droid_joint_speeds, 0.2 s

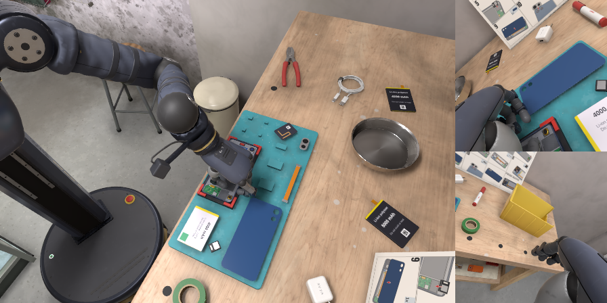R joints 124 17 -84 123 90 -96 105, 373 13 280, 0 0 -100, 100 0 0, 96, tips 15 -12 123, 21 106 124, 4 106 125, -13 107 122, -28 104 102. L joints 7 47 2 124 29 -93 42, 471 388 37, 0 0 -100, -92 -40 0, 13, tips 18 -28 106, 17 -66 108, 6 -44 72, -10 -40 62, -22 -41 57. Torso joints 688. Base. Camera 700 217 616, -45 33 -83, 66 75 -6

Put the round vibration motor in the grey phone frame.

[0.00, 0.00, 0.00, 0.00, 0.00, 0.00, 0.00, 0.00, 0.000, 0.000, 0.000, 0.000, 0.000, 0.000, 0.000, 0.000, 0.000, 0.000, 0.000, 0.000, 0.000, 0.000, 0.000, -0.01, 0.01, 0.02, 0.00, 0.02, 0.00, -0.01, 0.87, 0.000, 0.000, 0.000, 0.000, 0.000, 0.000, 0.000, 0.000, 0.000, 0.000, 0.001, 0.009, 0.000, 0.000, 0.000, 0.000, 0.000, 0.000, 0.00]
